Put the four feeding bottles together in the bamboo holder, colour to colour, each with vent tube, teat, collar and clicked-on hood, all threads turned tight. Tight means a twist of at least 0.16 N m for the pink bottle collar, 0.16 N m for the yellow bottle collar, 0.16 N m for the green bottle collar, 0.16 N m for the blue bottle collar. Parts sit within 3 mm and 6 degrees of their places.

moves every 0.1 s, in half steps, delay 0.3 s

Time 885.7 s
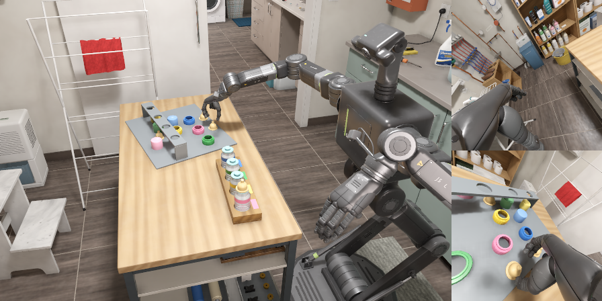C534 R478717651500600500416500554049t515515625i524579625m506579626r490540566l479539560e576656651 L563657407500600500589500545096t515512623i521394624m504394625r487393622l472396602e644650386

R500540500
R499536498
R499530498
R502518499
hold
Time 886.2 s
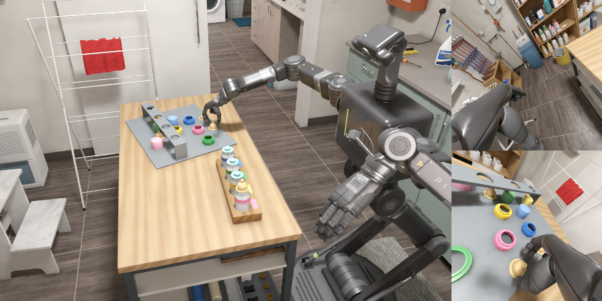C534 R478725651500600500416500555049t515515625i524579625m506579626r490540566l479539560e575657651 L563657407500600500589500545096t515512623i521394624m504394625r487393622l472396602e644650386

hold
R499498498
hold
Rt500505500i500495500m500495500
hold
Rt500505500i500495500m500495500
Rt500505500i500495500m500495500
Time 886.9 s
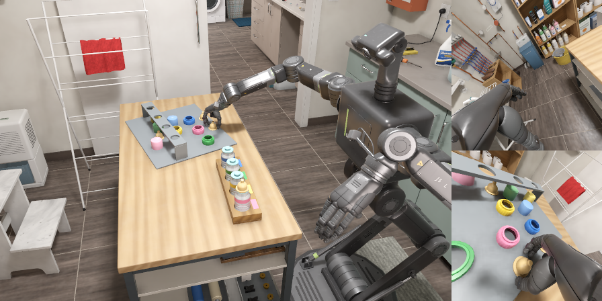C534 R478730651500600500417500555049t515515625i524579625m506579626r490540566l479539560e574658650 L563657407500600500589500545096t515512623i521394624m504394625r487393622l472396602e644650386

Rt500505500i500495500m500495500
Rt500505500i500495500m500495500
Rt500505500i500495500m500495500
Rt500505500i500495500m500494500
Rt500501499i499500500m500499499
